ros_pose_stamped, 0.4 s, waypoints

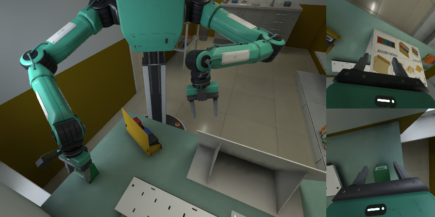R 726 -318 74, 20 -12 -97, -50 -86 1, 76. L 593 184 229, 28 18 -94, 23 94 25, 71. Base. Camera 1039 -8 672, -74 5 -67, 7 100 -1
right_pose: {position: {x: 0.7261, y: -0.3180, z: 0.0736}, orientation: {x: 0.959, y: -0.258, z: 0.116, w: 0.034}}
right_gripper: {position: 0.0763}
left_pose: {position: {x: 0.5928, y: 0.1840, z: 0.2292}, orientation: {x: 0.130, y: 0.977, z: 0.110, w: 0.129}}
left_gripper: {position: 0.0712}
base: {forward: 0.0000, left: 0.0000, turn_left: 0.000}

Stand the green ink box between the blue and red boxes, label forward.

right_pose: {position: {x: 0.7260, y: -0.3177, z: 0.0750}, orientation: {x: 0.959, y: -0.255, z: 0.118, w: 0.033}}
right_gripper: {position: 0.0064}
left_pose: {position: {x: 0.5928, y: 0.1844, z: 0.2289}, orientation: {x: 0.130, y: 0.977, z: 0.110, w: 0.129}}
base: {forward: -0.0001, left: -0.0001, turn_left: 0.000}
